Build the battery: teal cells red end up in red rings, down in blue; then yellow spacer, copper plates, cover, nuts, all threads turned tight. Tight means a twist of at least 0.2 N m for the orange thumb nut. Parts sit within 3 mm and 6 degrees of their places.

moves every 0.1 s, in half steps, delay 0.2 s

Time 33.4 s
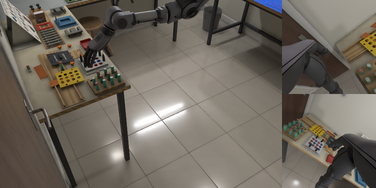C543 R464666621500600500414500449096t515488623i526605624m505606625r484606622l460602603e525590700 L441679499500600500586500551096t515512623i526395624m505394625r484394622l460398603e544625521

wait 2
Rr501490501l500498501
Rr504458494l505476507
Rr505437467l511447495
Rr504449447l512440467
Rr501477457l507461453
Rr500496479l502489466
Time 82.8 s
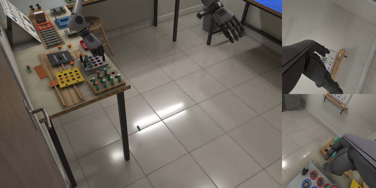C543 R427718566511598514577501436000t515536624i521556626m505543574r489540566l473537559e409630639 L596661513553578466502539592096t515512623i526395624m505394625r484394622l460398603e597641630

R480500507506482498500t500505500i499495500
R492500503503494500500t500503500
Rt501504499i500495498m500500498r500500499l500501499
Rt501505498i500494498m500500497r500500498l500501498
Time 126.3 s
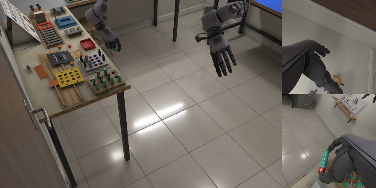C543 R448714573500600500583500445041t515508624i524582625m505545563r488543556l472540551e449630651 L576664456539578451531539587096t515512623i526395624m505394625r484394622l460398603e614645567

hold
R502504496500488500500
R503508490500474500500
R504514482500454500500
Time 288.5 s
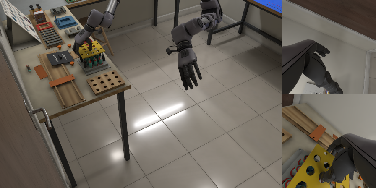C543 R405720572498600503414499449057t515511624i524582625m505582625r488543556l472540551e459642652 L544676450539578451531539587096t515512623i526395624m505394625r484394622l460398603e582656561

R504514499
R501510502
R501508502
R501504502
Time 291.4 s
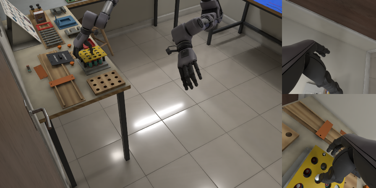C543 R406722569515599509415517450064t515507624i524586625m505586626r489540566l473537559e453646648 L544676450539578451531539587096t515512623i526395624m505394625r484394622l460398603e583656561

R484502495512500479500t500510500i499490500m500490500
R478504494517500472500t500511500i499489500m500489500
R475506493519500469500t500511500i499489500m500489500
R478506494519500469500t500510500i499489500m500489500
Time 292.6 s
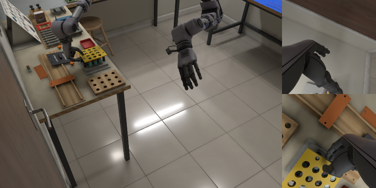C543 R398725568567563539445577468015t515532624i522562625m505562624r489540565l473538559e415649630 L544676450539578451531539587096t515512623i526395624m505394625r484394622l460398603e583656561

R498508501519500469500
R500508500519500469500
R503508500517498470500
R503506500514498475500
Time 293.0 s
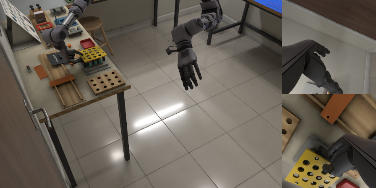C543 R398725569581535547469594483018t515531624i522563625m505563625r489540566l473538560e410652612 L544676450539578451531539587096t515512623i526395624m505394625r484394622l460398603e582656561

R503504500509500486500
R501502502505500494500
hold
hold
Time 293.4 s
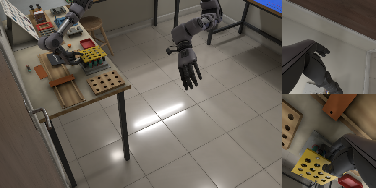C543 R399726569585521549482598489018t515531624i522563625m505563625r489540566l473538560e409653603 L544676450539578451531539587096t515512623i526395624m505394625r484394622l460398603e582656561

hold
Rt500504500i500498500m500497500
Rt500506500i500497500m500495500
Ri500496500m500495500
Rt500505500i500496500m500495500
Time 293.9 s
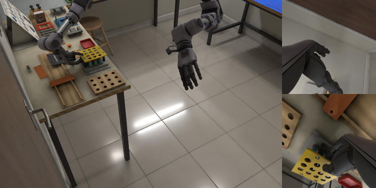C543 R399726569584520550483598490013t515533625i522562625m505561625r489540566l473538560e409653602 L544676450539578451531539587096t515512623i526395624m505394625r484394622l460398603e583656561

Rt500505500i500496500m500495500
Rt500505500i500496500m500495500
Rt500500499i500496501m500500499
Rt500500499i500496500m500500499
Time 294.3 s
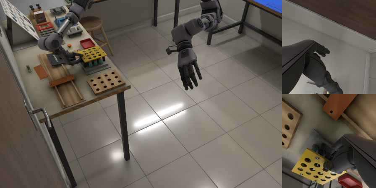C543 R399726569584520550482598490005t515538625i521558625m505557626r489540566l473538560e409653602 L544676450539578451531539587096t515512623i526395624m505394625r484394622l460398603e583656561

Ri499494500
Rt501507499i500497499m500496499r500500499
Rt502516495i500494497m500493497r500500497l500500498
Rt503524491i499491495m500490495
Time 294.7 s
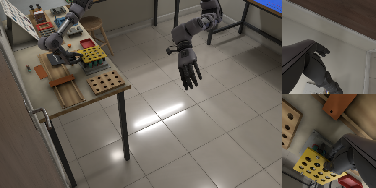C543 R399726569584520550482598490004t515537624i521554626m505556625r489540566l473538560e409653602 L544676450539578451531539587096t515512623i526395624m505394625r484394622l460398603e583656561

Rt503523490i499489495m500489495r500500497l500500497
Ri499488495r500500497
Rl500500498
Rt502521491m500489494r500500497l500500498
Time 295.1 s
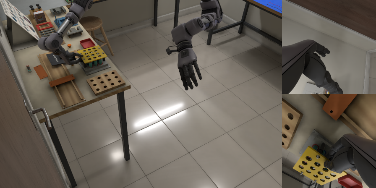C543 R399726569584520550482598490000t515541624i521555626m505555625r489540562l473538557e409653602 L544676450539578451531539587096t515512623i526395624m505394625r484394622l460398603e583656561

Rr500500497l500500498
R499500498
R499496498500498500500t503521491r500501497l500501498
R499498498
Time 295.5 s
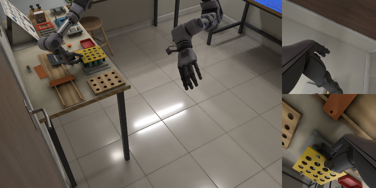C543 R399726569584520550483598490000t515541624i521555625m505555625r489540559l473538554e409653602 L544676450539578451531539587096t515512623i526395624m505394625r484394622l460398603e583656561

R499506498
R499512498r500501499l500501498
R499512498
R500514500
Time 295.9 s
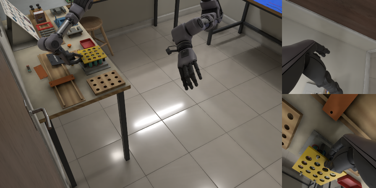C543 R398726569584520550483598490000t515541624i521555625m505555625r488541557l473539553e409653601 L544676450539578451531539587096t515512623i526395624m505394625r484394622l460398603e583656561

R500514500
R500514500
R500512500
R500508500
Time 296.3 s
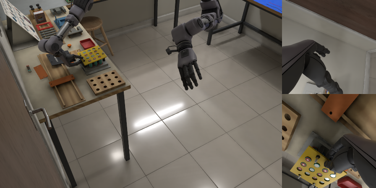C543 R398729569584520550483598490000t515541624i521555626m505555625r488542556l472540551e409653598 L544676450539578451531539587096t515512623i526395624m505394625r484394622l460398603e583656561

hold
R500504500
hold
hold
Rt502512496i500495498m500495498
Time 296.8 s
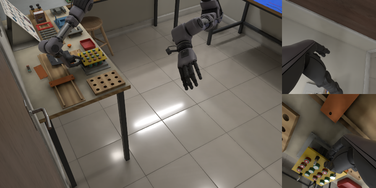C543 R398731569584520550483598490000t515539624i521554625m505554625r488542556l472540551e410653596 L544676450539578451531539587096t515512623i526395624m505394625r484394622l460398603e583656561

Rt500501500i500501500m500501500
Rt500499500
Ri500501500m500501500
Rt500500499i500501500m500501500
Ri500502500m500502500
Rt500497499i500505500m500505500
Rt501492499i501508500m500509500r500499505l500499504
Rt501488499i501511500m500511500r500498506
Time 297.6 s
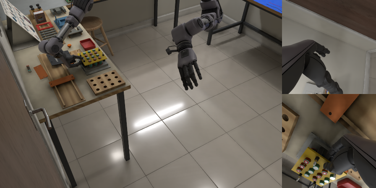C543 R398731569584520550483598490006t514536624i521556625m505556625r488542556l472540551e410653596 L544676450539578451531539587096t515512623i526395624m505394625r484394622l460398603e583656561

Rt501488500i501512500m500512500r500498506l500499505
Rt500489501i501512501m500512501r500499505l500499504
Rt500490501i501511501m500511501r500500504l500499504
Ri501507500
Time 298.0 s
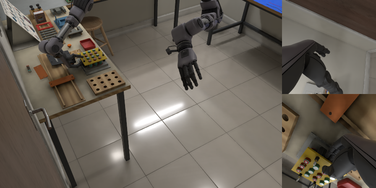C543 R398731569584520550483598490028t515525623i522567625m505568625r489540562l473539555e410653596 L544676450539578451531539587096t515512623i526395624m505394625r484394622l460398603e583656561

Rm500506500
Ri500503499m500506500
Ri500503500
Rm500506501
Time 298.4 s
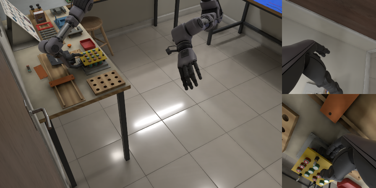C543 R398731568584521550482598490047t515515624i523577625m505576624r489540566l473538559e410653596 L544676450539578451531539587096t515512623i526395624m505394625r484394622l460398603e583656561

Ri500503500
Rm500506501
R504500502
R504498502i500503501
R503498500m500506502
R500496500
R496496498
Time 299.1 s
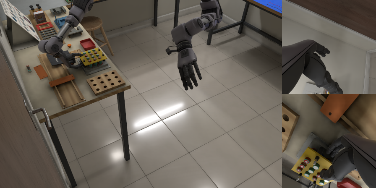C543 R398730568584521551482598489049t515515624i523579625m505579625r489540566l473538559e410653597 L544676450539578451531539587096t515512623i526395624m505394625r484394622l460398603e583656561

R487496492i500499500
R474494485498500501500m500502500
R472486483494500512500m500498499
R484474492486500525500i500499500m500496499
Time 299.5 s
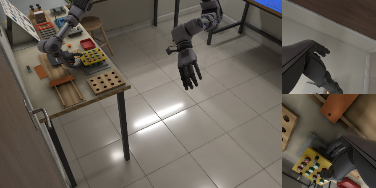C543 R396729567584520550482598489052t515515624i523580626m505583626r489540566l473538559e408652594 L544676450539578451531539587096t515512623i526395624m505394625r484394622l460398603e583656561

R496466501481500531500m500496499
R500458503475500541500
R500452500469500548500
R508450504466500555500
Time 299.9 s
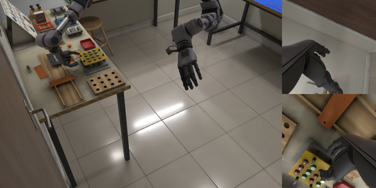C543 R392725566579538548467592481050t515515624i523579626m505580625r489540566l473538559e408652608 L544676450539578451531539587096t515512623i526395624m505394625r484394622l460398603e583656560

R516458508464500556500
R519468509463500555500
R516478508472502543500
R511488504485502526500
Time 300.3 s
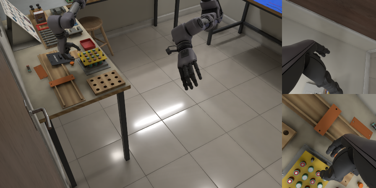C543 R393716565555576534435565461049t515515624i523579626m505579625r489540566l473538559e411645634 L544676450539578451531539587096t515512623i526395624m505394625r484394622l460398603e583656560

R503496500493500510500
hold
hold
R500502500500500500500
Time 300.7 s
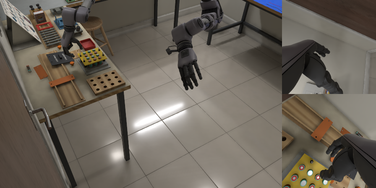C543 R394713566536590522423543453049t515515624i523579626m505579625r489540566l473538559e421644644 L544675450539578451531539587096t515512623i526395624m505394625r484394622l460398603e583656561

hold
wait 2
Rt500495501i501506501m500492497
Rt500486501i502515501m500478484
Rt500478500i502521500m500469466
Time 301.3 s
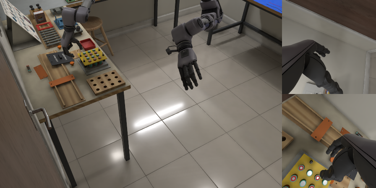C543 R394714566536590522423543453049t515515624i523579626m505578625r489540566l473538559e421644644 L544676450539578451531539587096t515512623i526395624m505394625r484394622l460398603e583656561

Rt500479498i502519498m500476459
Rt500486497m500487470
hold
Rm500498493
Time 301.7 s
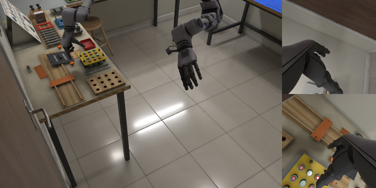C543 R394714566536590522423543453068t515492624i526602626m505546586r489540566l473538559e421644644 L544676450539578451531539587096t515512623i526395624m505394625r484394622l460398603e583656561

Ri500501500m500500495
hold
hold
hold
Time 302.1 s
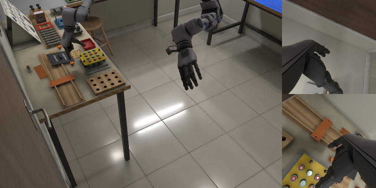C543 R394714566536590522423543453071t515488623i526603625m505543574r489540566l473538559e421644644 L544676450539578451531539587096t515512623i526395624m505394625r484394622l460398603e583656561

Rt500503501i500499500
R497500492500494503500t500509502i499496501
R492498483498484504500t500512501i499493500
R483498468495470506500t500513500i499493499
R474500455492458509500t500511495i499494499
R468500439488444511500t500511491i499494497
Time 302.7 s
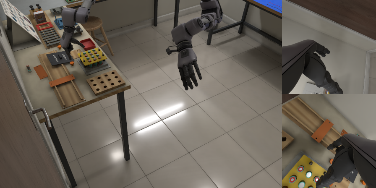C543 R393714564533591524426540446057t515498624i525596627m505543574r489540566l473538559e421645642 L544676450539578451531539587096t515512623i526395624m505394625r484394622l460398603e583656561

R464500432484436512500t500510487i499492493
R465504436483434510500t500504493i499490488
R467512442482434509500t500504493i499491486
R471522451479434505500i500496493
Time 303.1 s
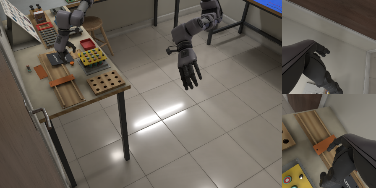C543 R385714550514596525454529416037t515512614i524585621m505543574r489540566l473538559e416648634 L544676450539578451531539587096t515512623i526395624m505394625r484394622l460398603e583656561

R476532461480432503500t500502499i500500501
R479540468480432500500t501506498i500495500m500500499r500500499l500500499
R481544471480434497500t500500499i500498498m500500501r500500501l500500501
R482542476482438496500i500499496l500500501
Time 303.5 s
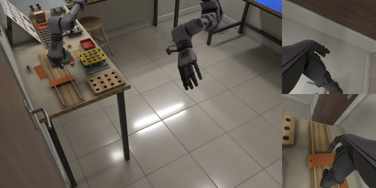C543 R378720540500599515501515401032t515515610i524579613m505543574r489540566l473538559e408647626 L544676450539578451531539587096t515512623i526395624m505394625r484394622l460398603e582656561

R483538478482444496500m500500501r500500501l500500501
R487528482486458495500t500499500
R493516490492474496500
R498508497496488498500
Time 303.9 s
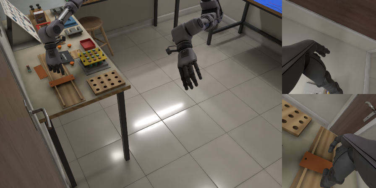C543 R375728535499600502540502409030t515515609i524577610m505543575r489540566l473538560e404648617 L544676450539578451531539587096t515512623i526395624m505394625r484394622l460398603e582656561

hold
hold
hold
Ri500501501
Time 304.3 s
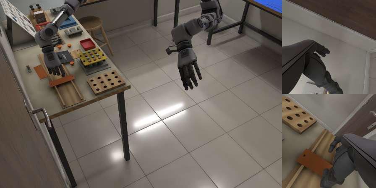C543 R374730533501600498551498414030t515515609i524577609m505543575r489540566l473538560e402648612 L544676450539578451531539587096t515512623i526395624m505394625r484394622l460398603e583656561

Rt500499503i500504506m500500504
Rt500492511i501512513m500501520
Rt500482515i502523514m500529544
Rt500476510i502522508m500555544
Rt500482504i501514501m500553527
Rm500536507
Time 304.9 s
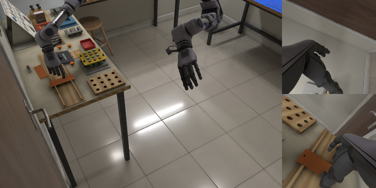C543 R374730533501600498551498414048t515507620i525592623m505546598r489540566l473538560e402648612 L544676450539578451531539587096t515512623i526395624m505394625r484394622l460398603e583656561

Rm500517500
Rt500498500
hold
Rt500505501i500499500m500498500
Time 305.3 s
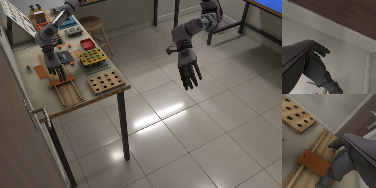C543 R374730533501600498551498414096t515489623i526604625m505605626r489540566l473538560e402648612 L544676450539578451531539587096t515512623i526395624m505394625r484394622l460398603e583656561

Rt500510502i500495501m500494500
Rt500512501i499493500m500491500
Rt500511501i499493499m500490500
Rm500489500
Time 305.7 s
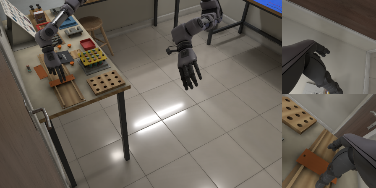C543 R374730533501600498551498414091t515494624i525597627m505602625r489540566l473538560e402648612 L544676450539578451531539587096t515512623i526395624m505394625r484394622l460398603e583656561

Ri500495499m500489500
Rt500501498i499493500m500489500
Rt500505499i500496500m500495500
Rt500508500i500496500m500496500
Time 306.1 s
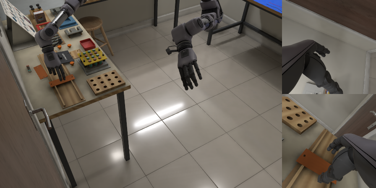C543 R374730533501600498551498414072t515504625i525591626m505590625r489540566l473538560e402648612 L544676450539578451531539587096t515512623i526395624m505394625r484394622l460398603e583656561

Rt500504500i500496500m500498500
Rt500503500
Rt500504500m500497500r500500499l500500499
Rt500499500m500499500
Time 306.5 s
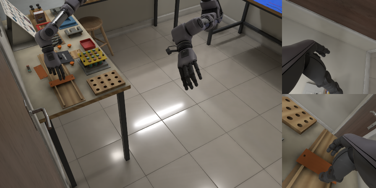C543 R374730533501600498551498414060t515510625i524585626m505583625r489540566l473538560e402648612 L544676450539578451531539587096t515512623i526395624m505394625r484394622l460398603e583656561

Rt500502500i500498500m500498500
Rt499500500i500499500m500501500
Rr500500501
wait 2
R500510500
R501522502
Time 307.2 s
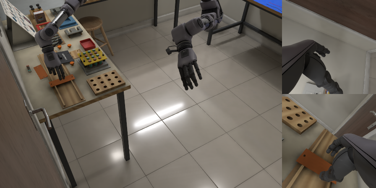C543 R374730533501600498551498414056t515512625i524582626m505582625r489540566l473538559e402648612 L544676450539578451531539587096t515512623i526395624m505394625r484394622l460398603e583656561

R503532500
R503536500
R500534500501498502500
R500528500
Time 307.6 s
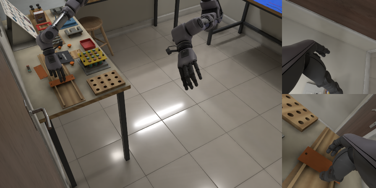C543 R374735533501600498551498414056t515512625i524582626m505582625r489540566l473538559e403649609 L544676450539578451531539587096t515512623i526395624m505394625r484394622l460398603e583656561

R500522500
R500516500
hold
Rt499500500
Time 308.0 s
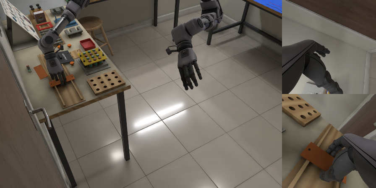C543 R374741533501600499551499414056t516511625i524582626m505582625r489540566l473538559e405650603 L544676450539578451531539587096t515512623i526395624m505394625r484394622l460398603e583656561

hold
hold
R502502503
R502498503
R501496502
